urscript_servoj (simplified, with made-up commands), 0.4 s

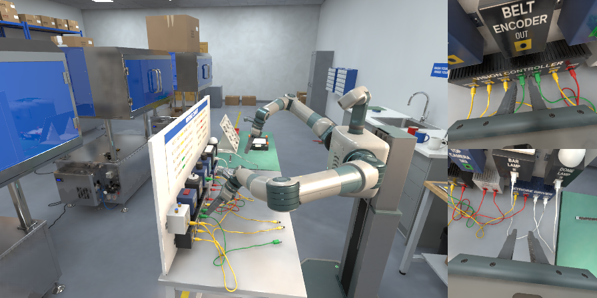R joints 125 57 -117 123 -90 74 64, 574 -305 1056, 34 0 -94, 0 -100 0, 30. L joints 94 37 -106 107 -130 66 80, 735 178 915, 60 0 -80, -4 -100 -3, 30. Torso joints 679. Base. Camera 542 1183 1623, 11 -93 -35, -99 -12 0
right: servoj([2.1893, 0.9901, -2.0422, 2.1471, -1.5788, 1.2853, 1.1242])
right: rq_move(195)
left: servoj([1.6331, 0.6479, -1.8533, 1.8643, -2.2617, 1.1548, 1.3929])
left: rq_move(196)
set_torso([0.679])
set_base([0.000, 0.000, 0.0000])

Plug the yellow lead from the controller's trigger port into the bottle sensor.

right: servoj([2.1955, 0.9887, -2.0459, 2.1453, -1.5746, 1.2845, 1.1223])
left: servoj([1.7615, 0.6104, -1.9353, 1.8932, -1.9389, 1.1746, 0.8295])
set_torso([0.677])
set_base([0.000, 0.000, 0.0001])
